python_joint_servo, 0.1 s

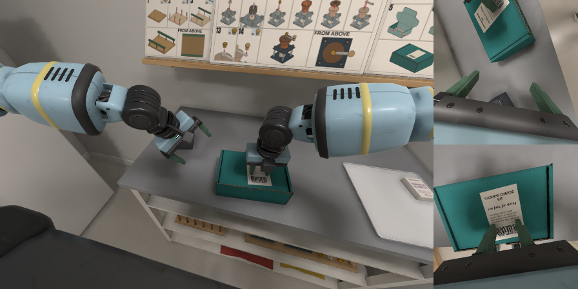R joints 133 14 -121 98 100 -61 69, 500 -44 102, 15 1 -99, 15 -99 1, 40. L joints 140 51 -121 122 82 -47 -55, 495 173 168, 40 -32 -86, -67 54 -51, 110. Torso joints 446. Base. Head 14 44. Camera 170 20 514, 70 17 -69, 24 -97 0
right.servo_j([2.319, 0.241, -2.106, 1.703, 1.743, -1.064, 1.206])
right.gripper.move(0.040)
left.servo_j([2.437, 0.897, -2.107, 2.135, 1.436, -0.827, -0.956])
left.gripper.move(0.110)
torso.move(0.446)
base.move(0.000, 0.000, 0.000)
head.move(0.242, 0.761)

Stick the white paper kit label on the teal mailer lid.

right.servo_j([2.319, 0.251, -2.117, 1.753, 1.715, -1.049, 1.251])
left.servo_j([2.441, 0.900, -2.107, 2.116, 1.482, -0.840, -1.014])
base.move(0.000, 0.000, -0.001)
head.move(0.239, 0.761)
